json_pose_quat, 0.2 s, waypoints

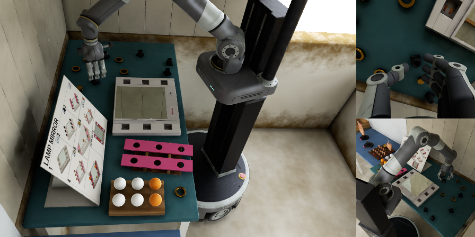R 580 -320 909, 0 0 -100, -4 100 0, 33, tips 0 -29 176, 30 27 178, 0 27 178, -30 27 178. Base. Camera 795 906 1923, -35 -59 -73, -91 41 11
{"arm": {"position": [0.580, -0.320, 0.909], "rotation": [0.001, -0.020, 1.000, -0.001], "gripper": 0.033, "thumb": [0.000, -0.029, 0.176], "index": [0.030, 0.027, 0.178], "middle": [0.000, 0.027, 0.178], "ring": [-0.030, 0.027, 0.178]}, "base": [0.000, 0.000, 0.000]}

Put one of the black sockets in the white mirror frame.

{"arm": {"position": [0.580, -0.320, 0.892], "rotation": [0.000, -0.024, 1.000, 0.000], "gripper": 0.031, "thumb": [0.000, -0.027, 0.175], "index": [0.030, 0.026, 0.178], "middle": [0.000, 0.026, 0.178], "ring": [-0.030, 0.026, 0.178]}}
